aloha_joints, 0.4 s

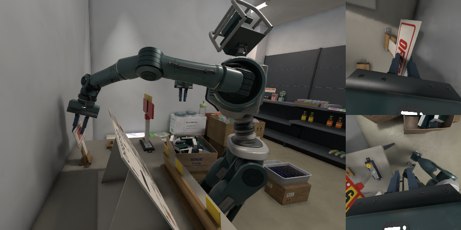R joints 114 54 -96 131 -71 90 -49, 318 -176 268, -1 1 -100, -81 -58 0, 20. L joints 100 26 -124 50 -78 65 -32, 662 315 150, 22 16 -96, 79 55 27, 20. Torso joints 414. Base. Camera 132 841 377, 23 -95 -20, -97 -25 7
[1.739, 0.459, -2.163, 0.877, -1.354, 1.132, -0.563, 0.18, 1.981, 0.937, -1.678, 2.295, -1.232, 1.570, -0.849, 0.18, 0.414, 0.000, 0.000, 0.000]

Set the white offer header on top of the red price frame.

[1.745, 0.461, -2.161, 0.874, -1.352, 1.139, -0.569, 0.00, 1.981, 0.936, -1.678, 2.294, -1.232, 1.570, -0.849, 0.18, 0.414, 0.000, 0.000, 0.000]
